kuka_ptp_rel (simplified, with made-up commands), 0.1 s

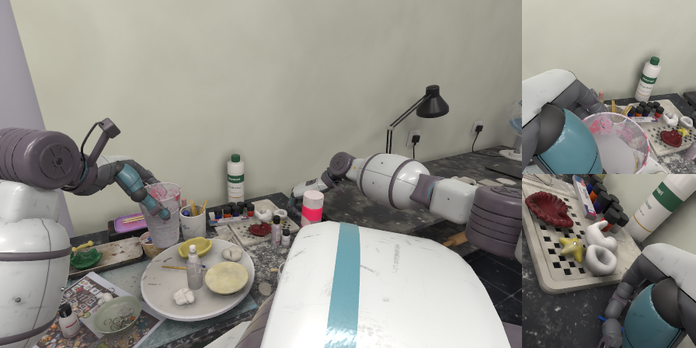R joints 117 -10 -91 38 -67 52 128, 875 338 -1, 7 6 -100, 4 100 6, 0, tips 24 46 133, 28 65 135, 9 54 86. L joints 14 44 76 133 79 -96 53, 415 580 253, 43 -48 -77, -75 -67 0, 72, tips 21 -8 153, 30 -101 155, 6 -100 155. Torso joints 290. Camera -33 212 551, 88 28 -39, 31 -95 2

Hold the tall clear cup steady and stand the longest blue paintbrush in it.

R: PTP_REL {A1 0.15, A2 0.07, A3 0.00, A4 0.19, A5 -0.01, A6 0.04, A7 0.18}
R: SET_middle({middle_x 0.0, middle_y -0.2, middle_z -1.2})
L: GRIP(57.3)
